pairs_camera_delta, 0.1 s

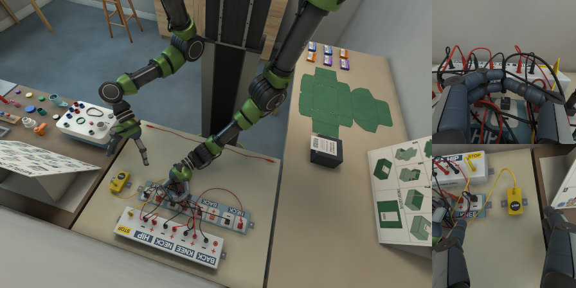R -336 50 760, -20 91 38, -96 -25 11, 126, tips 0 -75 145, 12 74 147, -12 74 147. L -162 214 728, -21 84 -50, -98 -17 12, 0, tips 0 8 127, 12 -10 132, -12 -9 131. Base. Camera 810, 6 -52 -85

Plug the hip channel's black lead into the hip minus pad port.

R: position x=+0 y=+0 z=+0 thumb thumb_x=+0 thumb_y=+0 thumb_z=+0 index index_x=+0 index_y=+0 index_z=-1 middle middle_x=+0 middle_y=+0 middle_z=+0 | L: position x=-2 y=-1 z=-1 rotation rx=-0.3 ry=+0.4 rz=-0.1 thumb thumb_x=+0 thumb_y=-16 thumb_z=-13 index index_x=+0 index_y=+19 index_z=-13 middle middle_x=+0 middle_y=+18 middle_z=-12 | base forward=+0 left=+0 turn_left=+0.0
